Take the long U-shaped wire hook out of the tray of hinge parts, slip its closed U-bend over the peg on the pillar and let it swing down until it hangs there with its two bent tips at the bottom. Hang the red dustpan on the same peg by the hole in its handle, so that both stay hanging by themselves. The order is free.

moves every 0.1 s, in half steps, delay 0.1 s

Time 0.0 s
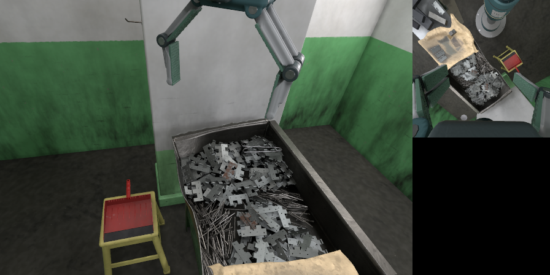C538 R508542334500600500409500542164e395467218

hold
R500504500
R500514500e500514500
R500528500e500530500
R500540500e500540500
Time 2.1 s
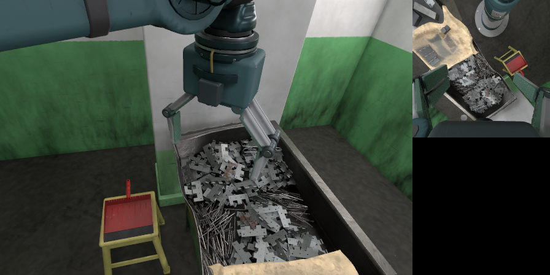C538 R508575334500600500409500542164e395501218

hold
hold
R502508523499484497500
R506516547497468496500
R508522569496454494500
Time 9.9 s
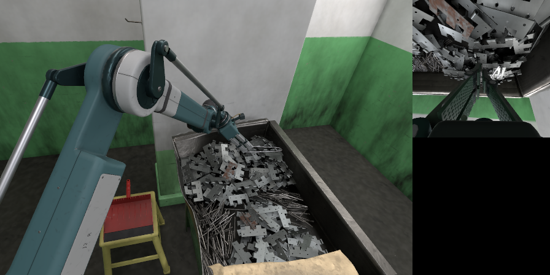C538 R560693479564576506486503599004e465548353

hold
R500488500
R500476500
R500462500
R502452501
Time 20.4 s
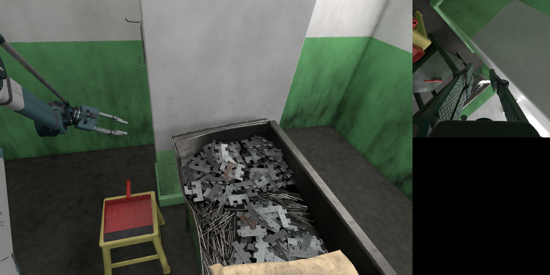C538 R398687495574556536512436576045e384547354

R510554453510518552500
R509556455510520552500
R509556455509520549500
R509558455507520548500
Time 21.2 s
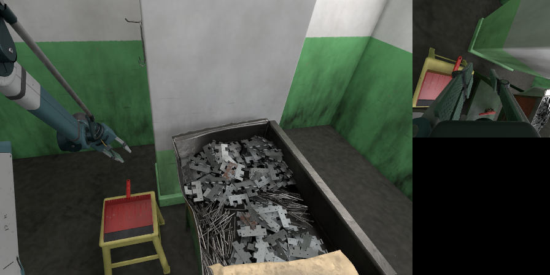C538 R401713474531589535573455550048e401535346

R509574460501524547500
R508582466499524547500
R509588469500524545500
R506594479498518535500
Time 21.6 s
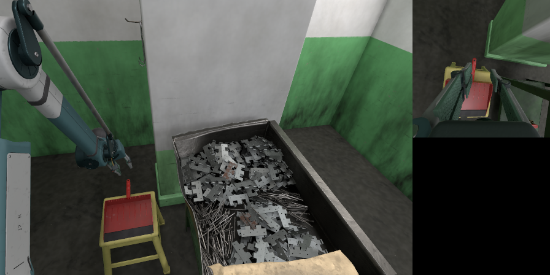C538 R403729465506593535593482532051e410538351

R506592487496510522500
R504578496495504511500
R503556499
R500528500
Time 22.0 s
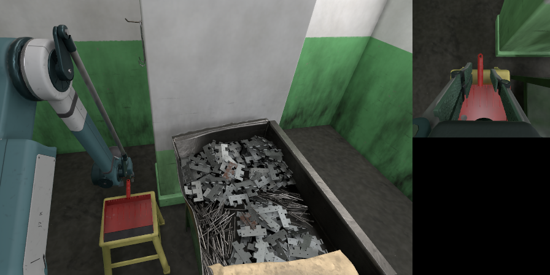C538 R403749462492593536597500523051e415550363

hold
R501500498
hold
hold
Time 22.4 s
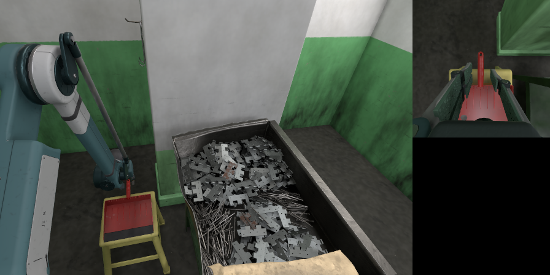C538 R403752462492593535597500523051e415553365

hold
hold
R499524497498498499496
R498550495496498498493
R498562495496498500500
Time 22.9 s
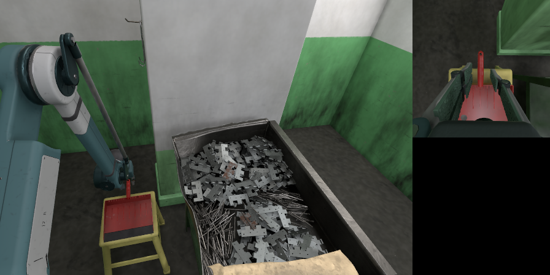C538 R403754461492594534597500524051e415554366

R500556491496498500500
R502546492
R500532496
R502518496
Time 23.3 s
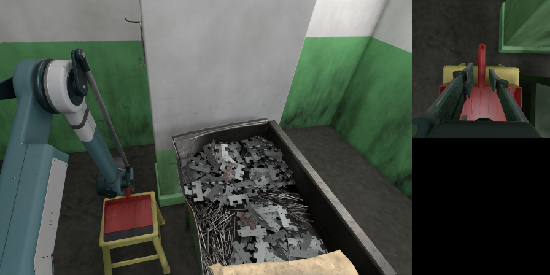C538 R403767460491594533597500525044e414564373

R501506498
R500500500498500499500
R499500502498500499460
R500500500498500499460
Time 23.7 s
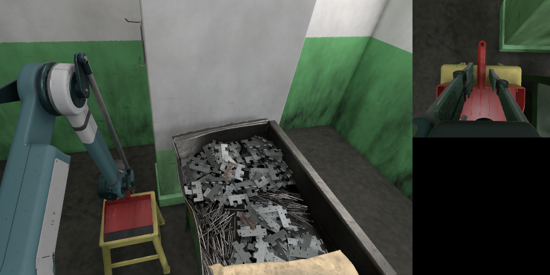C538 R403769459492594532597500525044e414566374

R500500500500500500460
R500500500500500500460
R500500500500500500475
hold
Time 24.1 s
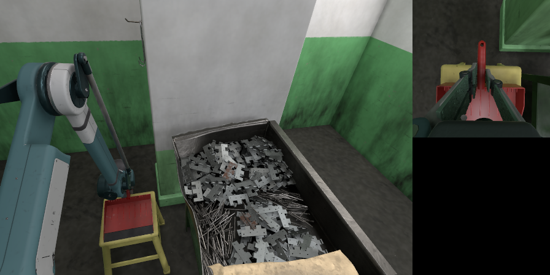C538 R403769459492595531597500525021e414566374

hold
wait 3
R497488510506500501500
R494472521512500504500
R491456536520500505500
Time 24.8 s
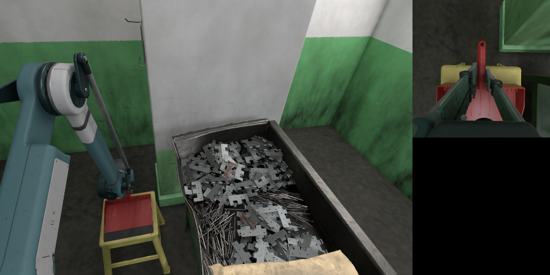C538 R403768460491594533597500525021e414565373

R489444544526500506500
R488440547530500508500
R487442549530500508500
R487442549530500508500
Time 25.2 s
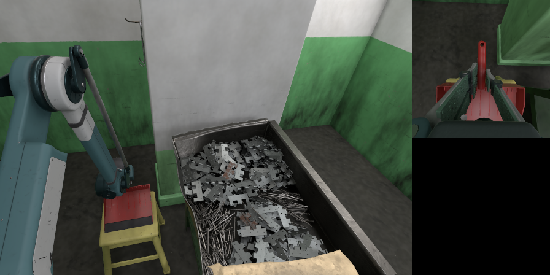C538 R401757470487586549597500525021e415560370

R488442547531500509500
R489444548531500509500
R489446548530500508500
R489442546528500507500
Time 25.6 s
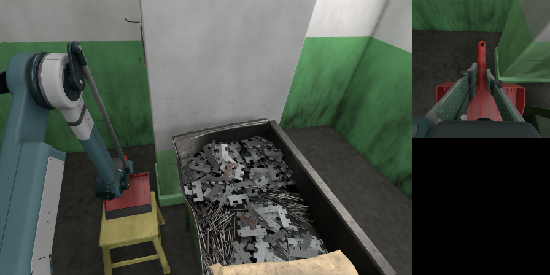C538 R398745481483572567597500525021e415558369

R488434543526500506500
R491424536521500506500
R494422526518500504500
R496432518514500503500
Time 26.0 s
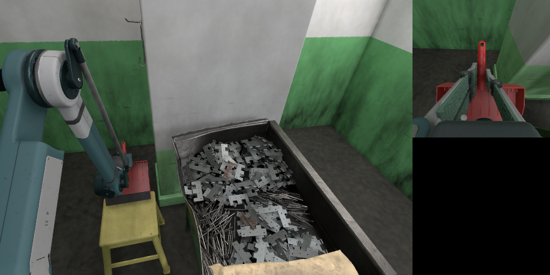C538 R396731490480558579597500525021e415555367

R496450513512500504500
R499470506
hold
hold
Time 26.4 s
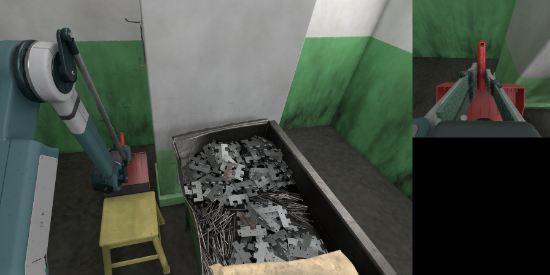C538 R395719493479552583597500525021e416550363

hold
R500498500
R500490500e499488497
R498478499e500478500
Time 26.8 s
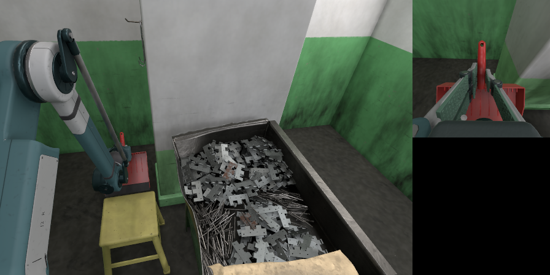C538 R395719493479551583597500525021e416550363

R499470497e499468497
R500462500e501460498
R500452500e501452498
R500448500e501450494
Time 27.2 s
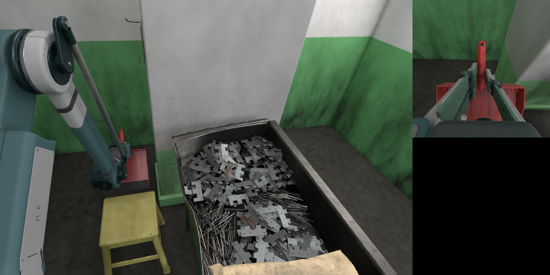C538 R395712493479551583597500525021e416544363

R500456500e501458494
R500466500e500466500
R500464500e501464503
R501458498e500458500
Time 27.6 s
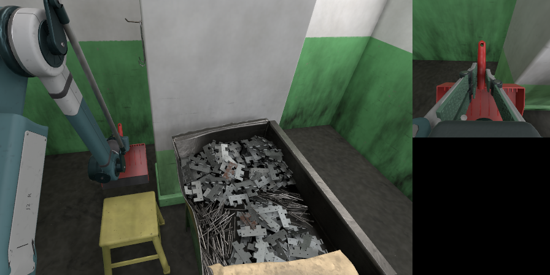C538 R395703493479551583597500525021e416534362

R501460498e501458498
R500460500e501460498
R500460500e500460500
R500462500e499462502
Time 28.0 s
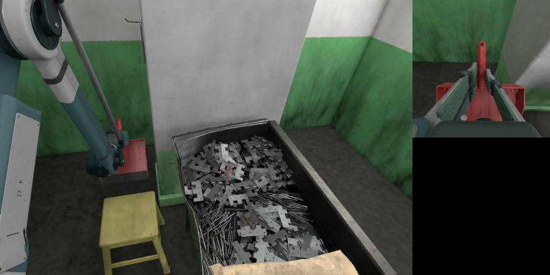C538 R395694493479551583597500525021e416526362

R500464500e499464502
R500468500e499466502
R501460498e500460500
R500460500e501458498
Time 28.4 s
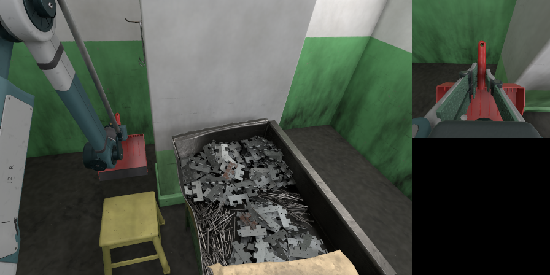C538 R395686493479551583597500525021e416518362

R500458500e501458498
R500460500e501458498
R501458498e500458500
R500458500e500458500
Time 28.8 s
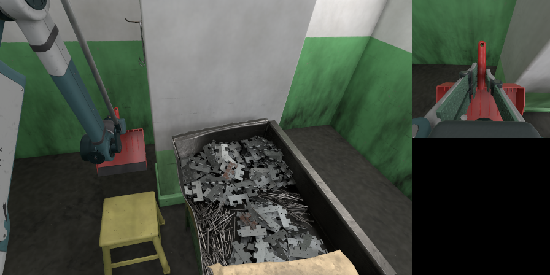C538 R395677493479551583597500525021e416509362

R500462500e500462500
R500464500e500464500
R500466500e501466503
R500470500e500468504
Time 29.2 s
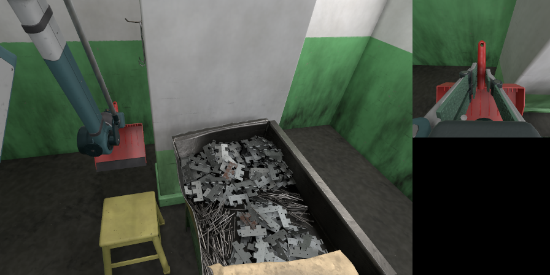C538 R395669493479551583597500525021e416500362

R500480500e500476509
R500490500
hold
hold
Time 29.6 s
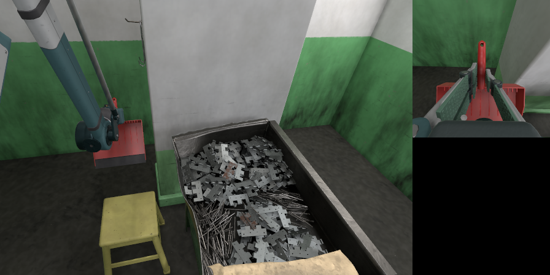C538 R395664493479551583597500525021e416495363

hold
hold
R504476502494502499500
R505448507487504500500
